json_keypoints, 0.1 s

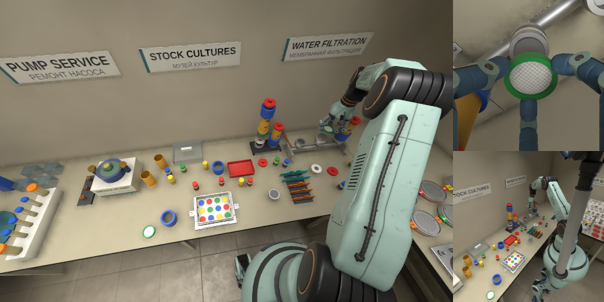R 517 -369 181, 1 0 -100, 91 42 1, 43, tips 0 -27 146, 27 16 146, -26 15 146. Base. Head -9 54. Camera 42 199 770, 58 -9 -81, -15 -99 0
{"arm": {"points": [516.4, -369.3, 300.8, 488.5, -382.5, 180.7, 545.8, -356.0, 181.0], "thumb": [0.0, -27.2, 146.0], "index": [26.9, 15.5, 146.1], "middle": [-26.4, 15.3, 146.0]}, "base": [0.0, 0.0, 0.000], "head": [-0.150, 0.950]}

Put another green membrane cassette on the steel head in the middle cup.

{"arm": {"points": [515.9, -368.6, 297.9, 494.6, -378.7, 177.8, 538.7, -358.4, 178.1], "thumb": [0.0, -12.0, 140.4], "index": [6.0, 3.8, 137.4], "middle": [-6.3, 3.6, 137.5]}, "base": [0.0, -0.2, 0.000]}
